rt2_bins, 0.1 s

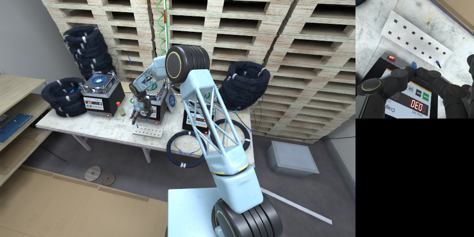R 732 414 184, 3 1 -100, -29 96 1, 0, tips 0 -11 175, 30 98 176, 0 11 177, -30 102 174. Base. Head -2 50. Camera 17 201 989, 65 -2 -76, -4 -100 0

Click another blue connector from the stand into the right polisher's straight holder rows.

0 125 113 140 129 126 127 255 128 128 128 128 128 128 128 128 128 128 128 128 128 128 128 128 128
